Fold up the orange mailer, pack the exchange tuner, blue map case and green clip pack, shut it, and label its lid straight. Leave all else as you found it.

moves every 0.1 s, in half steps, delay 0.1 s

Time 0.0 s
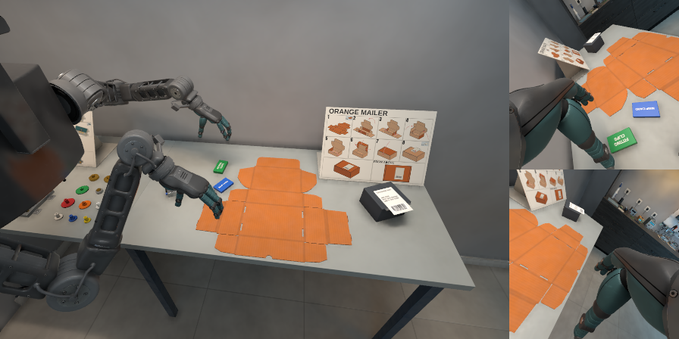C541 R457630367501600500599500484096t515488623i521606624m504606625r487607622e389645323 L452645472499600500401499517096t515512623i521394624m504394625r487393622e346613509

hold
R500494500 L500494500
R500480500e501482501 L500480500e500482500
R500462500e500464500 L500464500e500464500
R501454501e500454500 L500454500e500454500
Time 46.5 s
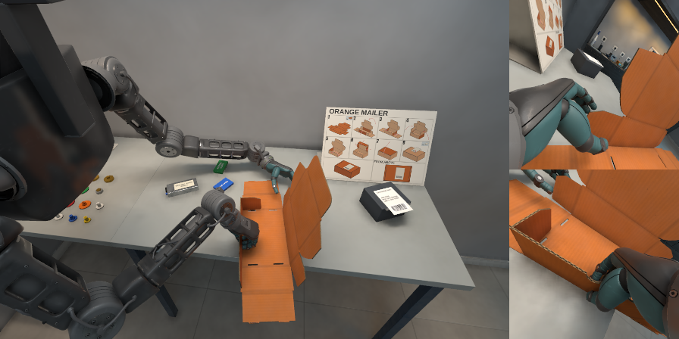C541 R484685376476597506597523504000t516539622i523551622m504552622r488552621e410644305 L522677425504535406400500495057t515489624i521417625m504417625r487417622e409642460

L470500444t501489500i500506500m500503500e465510492
L482502443t502475496i500514499m500507499r500505500
L492502450t503464490i500520496m500509497
L496502463t499500501i501498500m500505500r500505500
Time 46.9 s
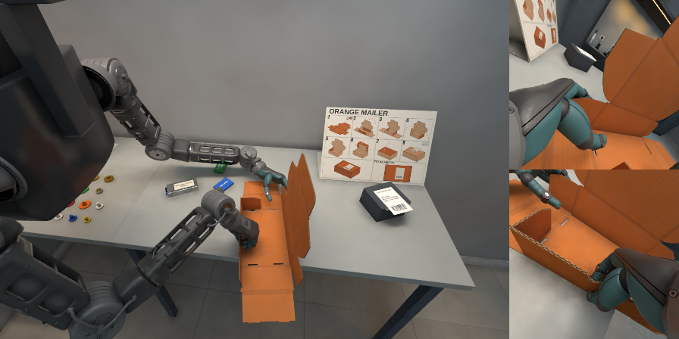C541 R484685376476597506597523504000t516539622i523551622m504552622r488552621e410644305 L515677413504534406400500495033t516472623i521425625m504422625r488421622e401645457

L498500474m500503501r500505500
L499500479t498517505i500496502m500498502r500501500
L499502479t500507501m500502500r500504500
L499504479t500497500m500505500r500501500
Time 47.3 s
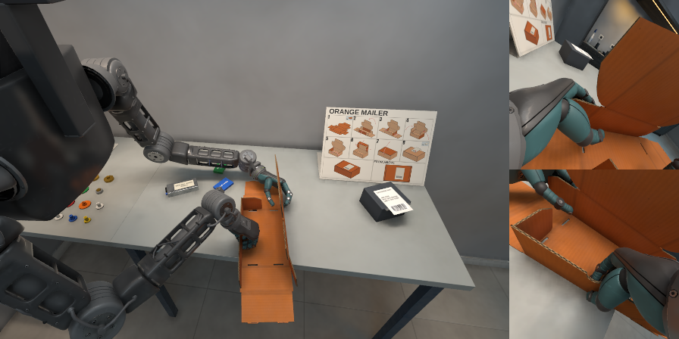C541 R484685376477597506597523504000t516539622i523551622m504552622r488551621e410644305 L515677408505534406400500495036t515476624i521425626m504426625r487424622e401645455

L498504480i500506500m500502500r500501500
Ri497486493m501496498r500497499 L498504477i500506500m500499500
L498504477t500497499i500502499m500502499
L499504479t501488497i500507498m500506499r500503499
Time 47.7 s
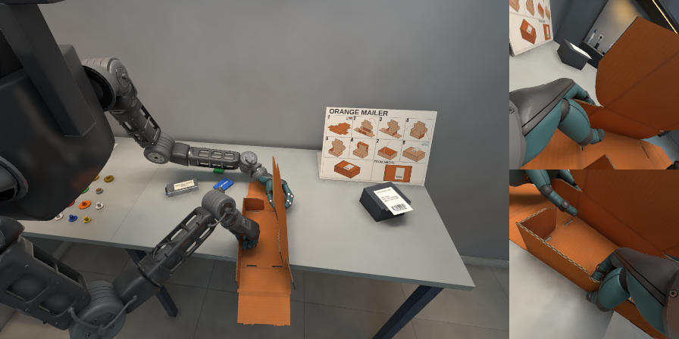C541 R484685376477597507597523503000t515539622i519551622m504552622r488550620e410644305 L516677406505534406400500495030t515473624i521431626m504426625r487423622e402646454

Ri502485493r501500500 L501502480t502476492i500513496m500510498r500504499
L501502480t504467484i499520493m500513496r500506499
L501504480t503475487i499518494
Rr500499499 L499504482t502486493i499515495m501511497r500505499
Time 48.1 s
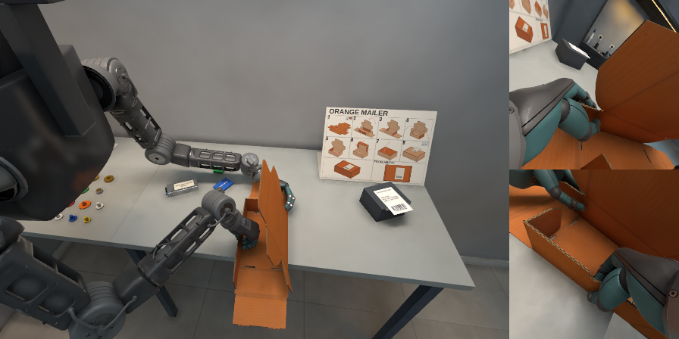C541 R484685376477597506597523503000t516539622i521551622m505551622r489550620e410644304 L518677404505534406400501495000t517451617i521439623m504432624r487425621e403646453

L498504483t502485493i500517494m501512497r501505499
L496504484t503484492i500518493m501513496
L496504484t503482490i499519492
L495504486m500514495r500504500
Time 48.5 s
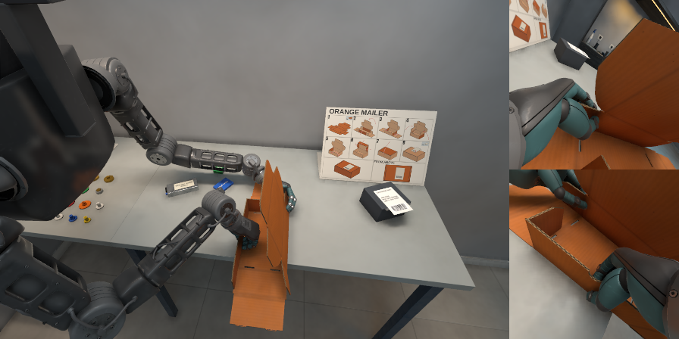C541 R484685376477597506597523503000t516539622i521551622m505551622r489549619e410644305 L519677402505534406400501495000t517450618i521440624m504434625r488427621e404645452

L493504487t503481489i499520492
Lr500504500
Lr500504499
Lt503486492i500515494m501510496r500503499
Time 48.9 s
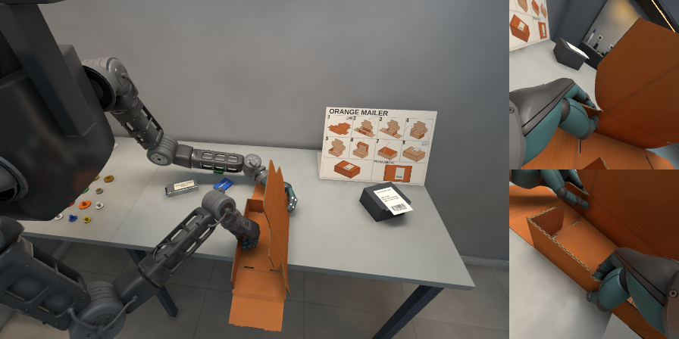C541 R484685376477597506597523503000t516539622i521552622m505551621r489549619e410644305 L520677402505533406400501495000t516450618i520440624m503434625r488429621e405645452

L488506492t501495498i500505498m500503499r500501500
L485506498t500501500i499499500m500499500r500499500
L483506502t500503500i499497500m500497500r500497500
L484504506t500505501i499496500m500496500r500496500
L484504509t499528505i500482500m500487499r500488501
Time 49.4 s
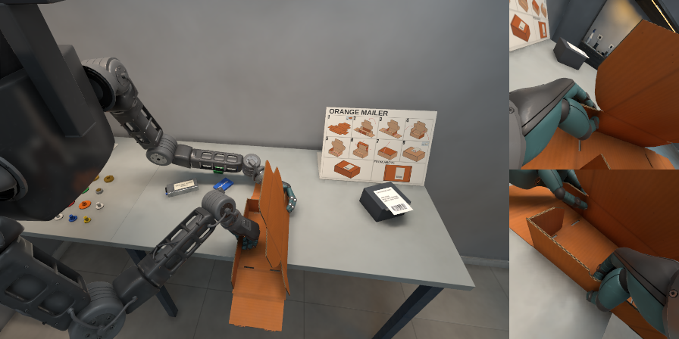C541 R484685376477597506597523503000t516539622i521552622m505551622r489549619e410644305 L519677403505533406400501495004t516452618i520436624m504430626r488425621e404646452

L485504514t499532506i500475500m500483499r500481499
L485502516t499528504i501480500m500483499r500480499
L488502519i501495500m500496500r500485498
L491502522t500507501i501503501m500503501
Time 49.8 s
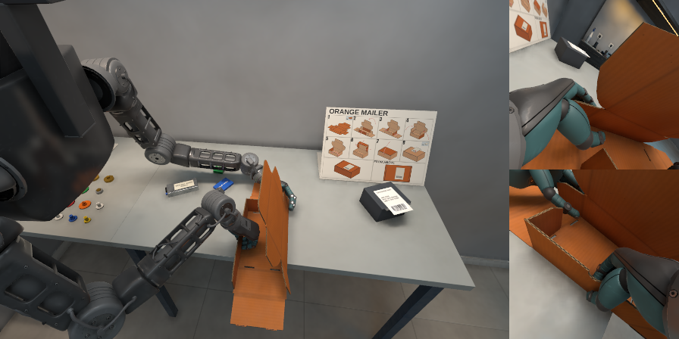C541 R484685376477597506597523503000t516539622i522551622m505551622r489549619e410644305 L516677405504534406400500496056t515484624i520412625m504412625r488404621e402645454

L493500528
L493500534i500502500r500506501
L493502537t500501500m501503499r500512501
L494502538m501504499r500514501
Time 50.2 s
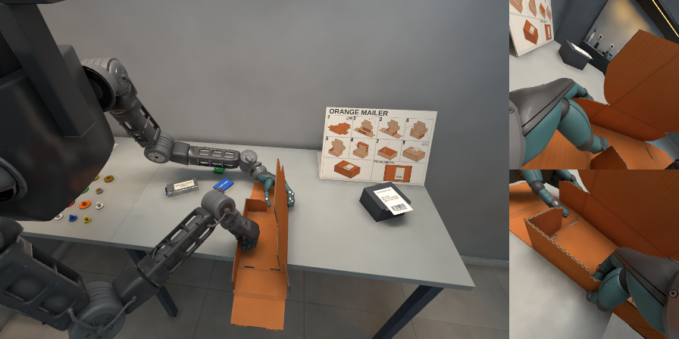C541 R484685376477597506597523503000t516539622i522551622m505551622r489549619e410644305 L515677411504534406400500496058t515489625i521417625m504415626r488402621e401645457

L494500538t500506500i500495500m500498499r500506501
L491500541
L488498549m500496500
L483494573m500498500
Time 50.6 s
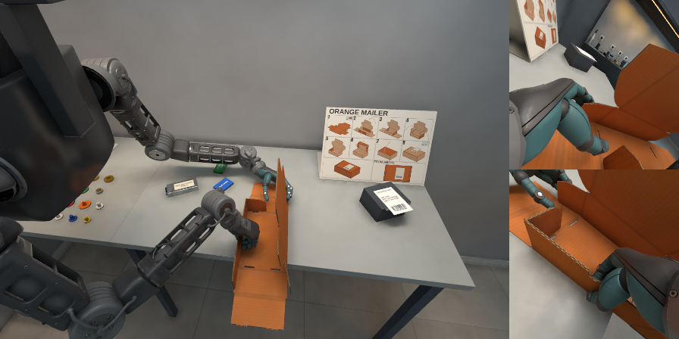C541 R484685376477597506597523503000t516539622i522551622m505551622r489549619e410644305 L515677419504534406400500496066t515494625i521412625m504413625r488411622e400644460

L478492588
L482494566
L492498527
L499500501
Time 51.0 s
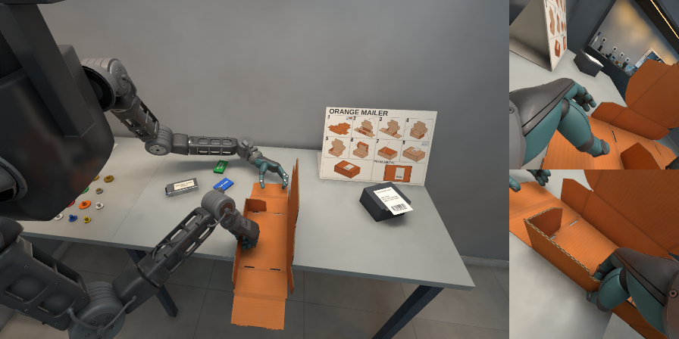C541 R484685376477597506597523503000t516539622i522551622m505551622r489549619e410644305 L512676432504534406400500496068t515495625i521412625m504411625r488411622e399642465

hold
hold
hold
hold
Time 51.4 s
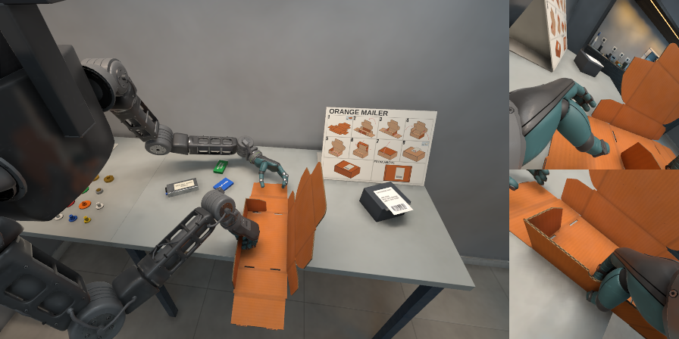C541 R484685376477597506597523503000t516539622i522551622m505551622r489549619e410644305 L512676432504534406400500496068t515495625i521412625m504411625r488411622e399642465

R490516501500506503500
R490512501500516503500
R492508500500520503500
R492504500500518503500
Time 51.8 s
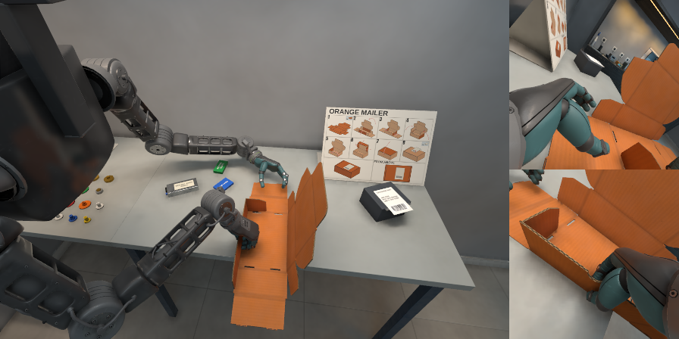C541 R484685376477597508597523495000t516539622i522552623m505552622r488551620e409645306 L512676432504534406400500496068t515495625i521412625m504411625r488411622e399643465

R494504500500512503500
Rm500494497r500496498
R497504500500500500500
hold
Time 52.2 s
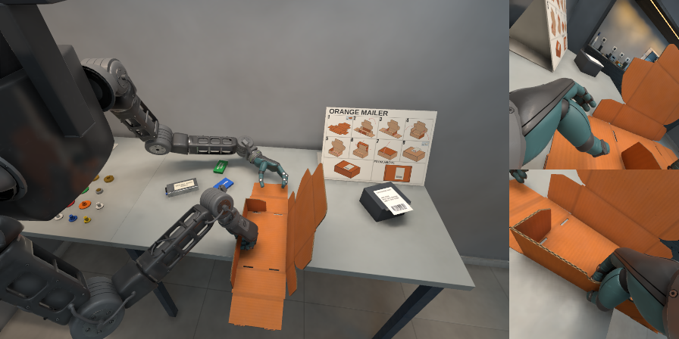C541 R483684376477597510596524488000t516539622i522552623m505553622r488552620e408645307 L512676432504534406400500496068t515495625i521412625m504411625r488411622e399642465

hold
hold
R493504504 B502499498
R485504511501498501500 B506499495
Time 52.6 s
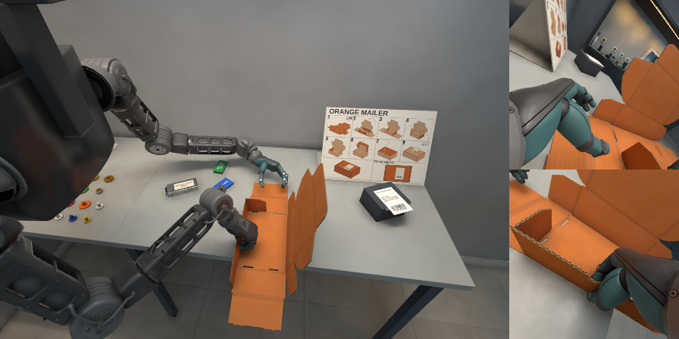C541 R483684376478597510597523489000t516539622i522552623m505553622r488552620e408645307 L512676432504534406400500496068t515495625i521412625m504411625r488411622e399642465

R478504515501496501500 B509499491
R477504519500494503500 L501500501 B512499489
R475504520 B513499488
R477504519500496500500 B512499489
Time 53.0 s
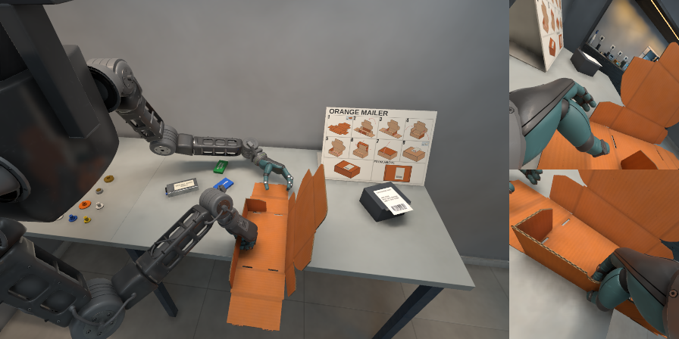C541 R483685376477597510596524489000t516539622i522552623m505553622r488552620e409645307 L518676427501534406400500499068t515495625i521412625m504411625r488411622e406642463

R478504515500496500500 B509500490
R484504509 B506500493
R491504505500498503500
hold
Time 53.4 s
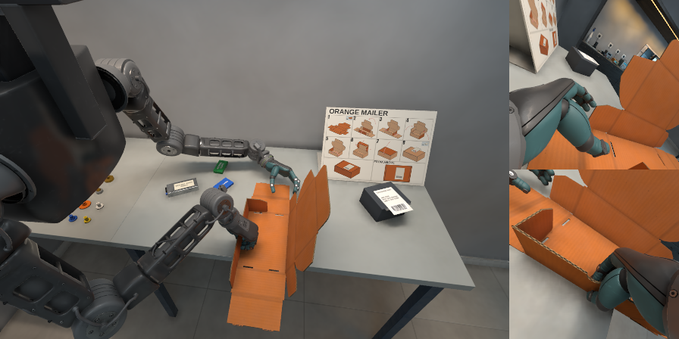C541 R484684376477597510596524489000t516539622i522552623m505553622r488552620e409646307 L522676424499534406400500501068t515495625i521412625m504411625r488411622e411642462

hold
hold
R497504500
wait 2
R500500500500500500500 L545504502500508500500t500497500i500505500m500505500r500504500
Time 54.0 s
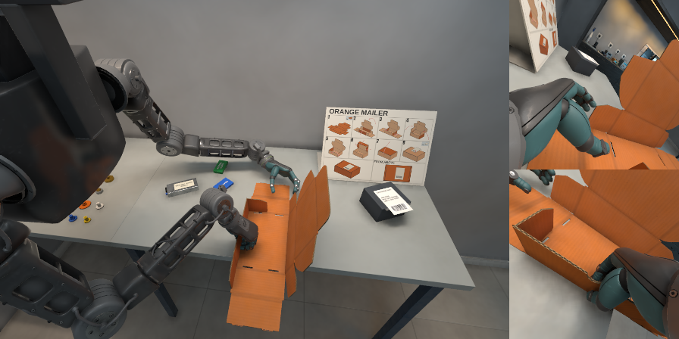C541 R483685376477597510596524489000t516539622i522552623m505553622r488551620e409646307 L522676424499534406400500501068t515495625i521412625m504411625r488411622e411642462

L590506504500514500500
R503502500 L605498504500514500500t500497500m500505500r500504500
L585500503500512500500t500497500i500502500r500503500
L566508501501510501500t500492500i500506500m500502500
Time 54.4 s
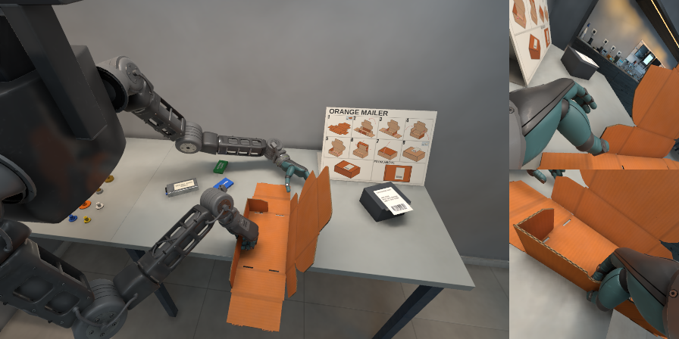C541 R484684376478597510597523489000t516539622i522552623m505553622r488551620e409646307 L540676425490534406401500511060t515491625i521417625m504417625r488416622e437635459

L541506473501508501500t500499500i500502500m500501500
L508502444501506499500t500500499i500499500
L467508446501504499500t500502500
R496504498t505531484i498484492m500493497r501496498 L440506474m500499500
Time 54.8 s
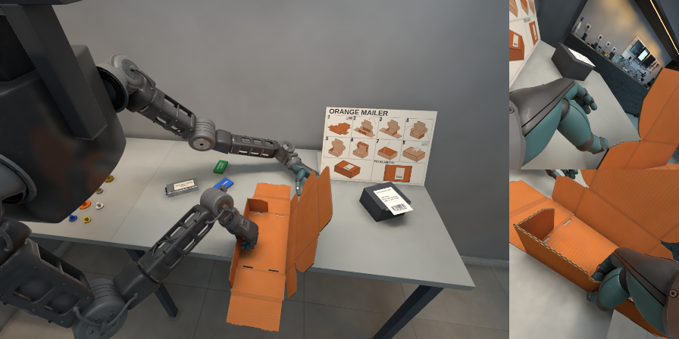C541 R484684376478597509597523489000t516539622i522552623m505553622r488551620e409646307 L542677416485534407401501516056t515489624i521418625m504418625r488417622e442633454

L431502496
R499504501501502501500 L431500496
L436502481
R497506500 L443500465t500498500i500504500m500504500r500503500
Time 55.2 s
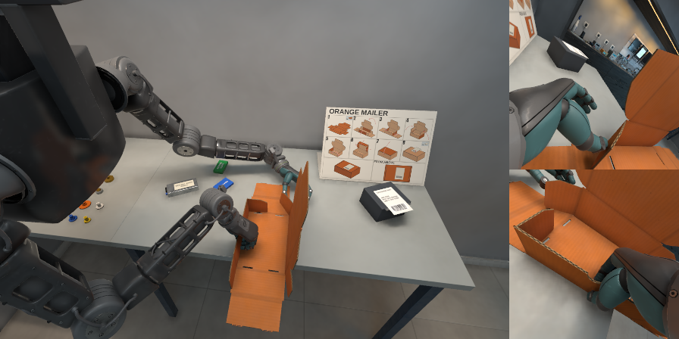C541 R484684376478597510597523488000t515539622i518552623m504553622r488551620e409646307 L528677414486535407401500515055t515487625i521417625m504417625r488417622e425641457

L458500452t501493499m500502500r500504500e452516498
L471502445t502479496i500512499m500506499
R497506500499502501500 L483502453t503467491i499519497m500510498
L492500461t500501500i500502500m500503500r500504500
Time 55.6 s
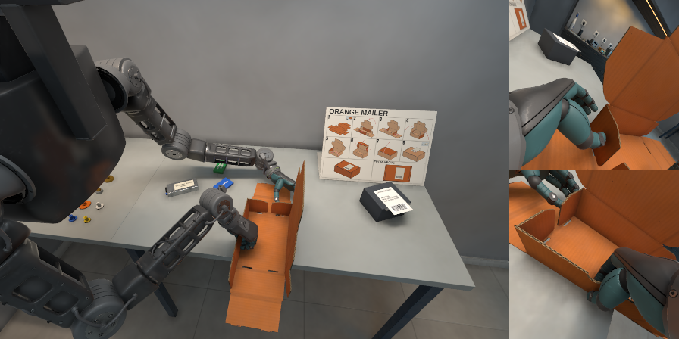C541 R483685376478597510597523488000t515539622i518552623m504552622r488551620e409646307 L522677405486534407401500515027t516468621i521427625m504424624r488420622e417643456

R497508500 L494500470t499510503i500497501m500503501r500505500
L494502476t499511504i501499501m500499501r500509500
Rt506531483r500499500 L495502480t501489498i500511498m500504499
L495502483t503473492i500520496m500507498
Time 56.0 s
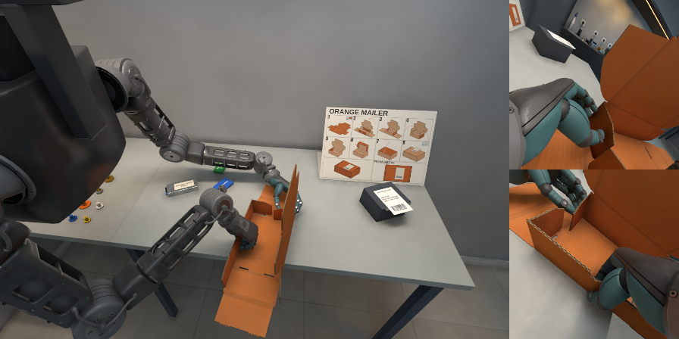C541 R484685376478597510597523487000t515539622i518552623m504551622r488549619e409646307 L521677400486534407401501515032t515472623i521423626m504426625r488429622e417644454

L496502481t505465485i499527493m500510497
R499510501 L494504479i500526493
L491506478500504503500t501490495
Rt505533482m500497498 L490506477t499505504i500518495m500499500
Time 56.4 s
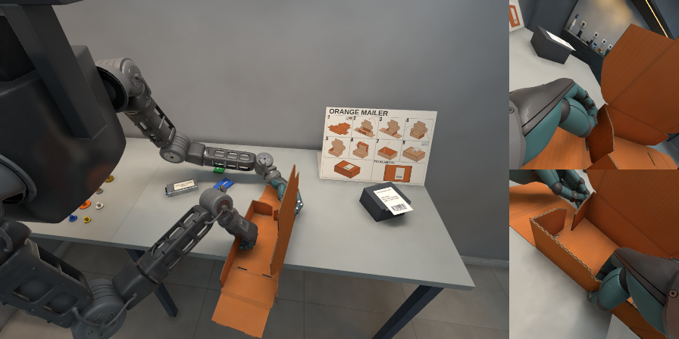C541 R483685376478597510596523487000t515538622i518551622m504550622r488549619e409646307 L523676398488534407401501514000t519439610i521430625m504435622r488430622e417644454

R499510501 L490508477t498509506i499517495m500498501
L491508476t500502501i499519494m500500501
R499510501500502503500 L491508476t501496498i500520494m500501500
L491508478t501496497i500519494
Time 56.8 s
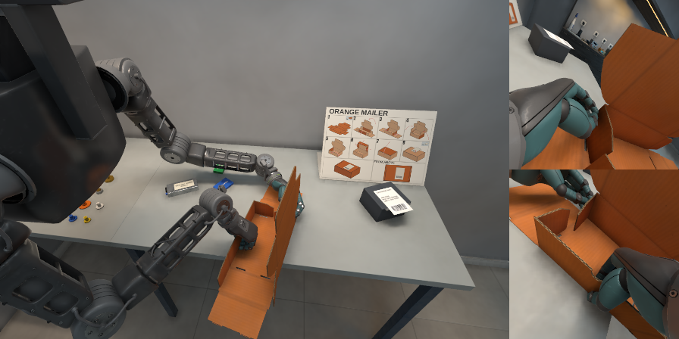C541 R483685375478597510596523487000t514538622i518551622m504550621r488549619e408646307 L524676396487534407401501514000t518445614i521431624m504435623r488430622e418644453

R500512503500500500500 L491508481t500502501i499516496m500499500
L492506483t500501500i499518494m500501500
L492506483t500499500i499519494
L492508486t500498498
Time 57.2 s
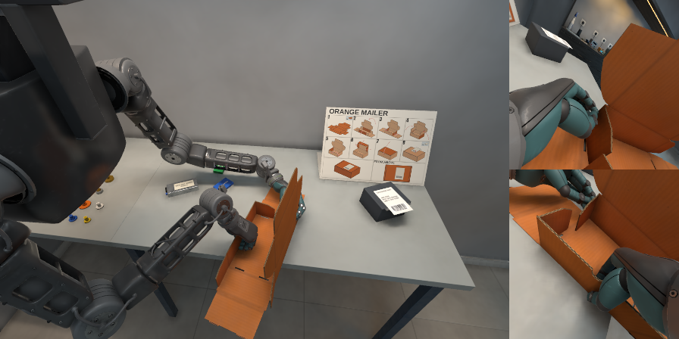C541 R483685375478597510596524486000t514538622i518551622m504550621r488549619e408646307 L525676394487534407401501514000t518443613i520432624m504436622r488430622e419644451

Lt500498499
R498514504
hold
Lt500501500
L485506492t499508504i500512497m500497501r500498500
L483506497t497527510i501498500m500489502r500492500
